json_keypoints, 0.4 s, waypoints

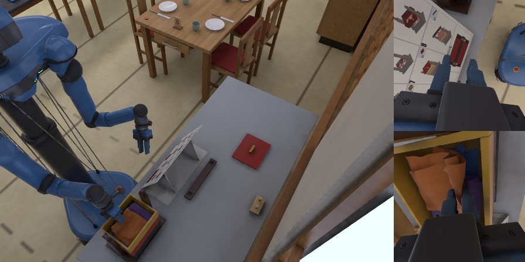R 558 -109 206, 34 0 -94, -94 -1 -34, 13. L 419 235 226, 34 -47 -81, -94 -18 -29, 30. Base. Camera 1096 -264 1531, -32 48 -82, 83 55 0
{"right": {"points": [517.3, -109.5, 319.3, 573.0, -109.2, 211.8, 542.3, -109.4, 200.8]}, "left": {"points": [378.2, 291.4, 323.3, 395.9, 230.7, 218.2, 443.0, 239.6, 233.0]}, "base": [0.0, 0.0, 0.000]}

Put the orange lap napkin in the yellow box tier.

{"right": {"points": [515.9, -110.4, 320.8, 568.5, -110.1, 211.8, 537.9, -110.3, 201.8]}, "left": {"points": [378.2, 291.6, 323.2, 395.9, 230.9, 218.2, 443.0, 239.8, 233.0]}, "base": [0.0, 0.1, 0.000]}
